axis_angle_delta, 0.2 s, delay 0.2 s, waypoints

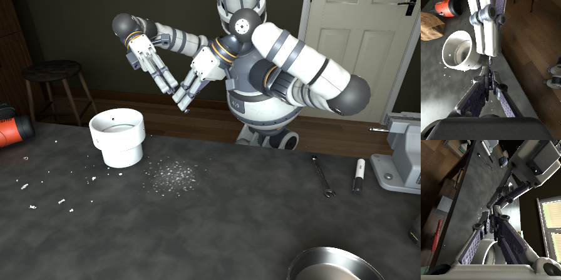R 431 146 161, -11 86 -50, 36 50 79, 8. L 419 205 141, 47 -40 -79, -88 -32 -36, 5. Camera 738 812 460, -46 -70 -54, -84 55 0

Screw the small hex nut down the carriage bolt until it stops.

right position: 0.0 0.0 0.0; rotation: -0.10 0.86 -0.50 57.5; gripper: 0.0
left position: -0.1 0.0 0.0; rotation: 0.80 0.04 0.60 0.2; gripper: 0.0
